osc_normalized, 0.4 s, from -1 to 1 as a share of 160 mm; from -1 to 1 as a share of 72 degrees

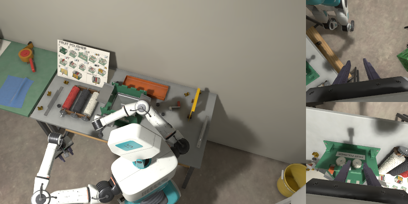R 537 -30 116, 42 -48 -77, 76 65 1, 50. L 385 336 215, 0 0 -100, -26 97 0, 50. Base. Camera -383 245 1832, 43 -29 -85, -53 -85 2

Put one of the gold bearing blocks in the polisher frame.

[-0.051, -0.179, 0.395, 0.033, 0.000, -0.029, 0.29, 0.000, 0.000, 0.000, 0.000, 0.000, 0.000, 0.22, 0.000, 0.000, 0.000]
